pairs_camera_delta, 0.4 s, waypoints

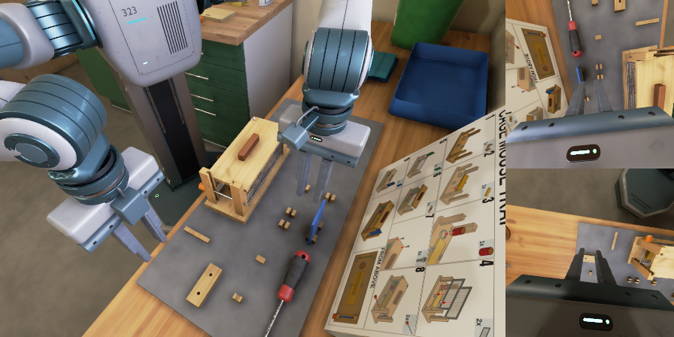R -170 127 449, 6 65 75, 50 -67 54, 27. L 110 44 520, 3 68 73, -86 -35 36, 22. Base. Camera 1362, -7 -66 -75

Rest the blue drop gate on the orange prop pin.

R: position x=-1 y=+5 z=-1 rotation rx=-0.5 ry=+0.0 rz=+0.0 | L: position x=+20 y=+26 z=-5 rotation rx=+1.9 ry=+1.6 rz=-1.6 | base forward=+0 left=+0 turn_left=+0.0
